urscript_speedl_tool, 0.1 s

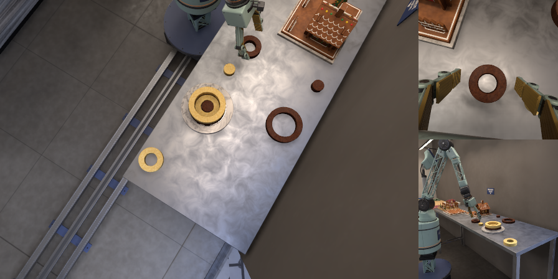R 187 1054 594, 34 93 -16, -42 0 -91, 132. Base. Camera 1110, 1 99 17, 100 -1 0

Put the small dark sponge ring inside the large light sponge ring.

speedl(in_tool([-0.014, -0.002, 0.041, 0.00, 0.00, 0.00]), a=5)
rq_move(72)
set_base([0.000, 0.000, 0.00])
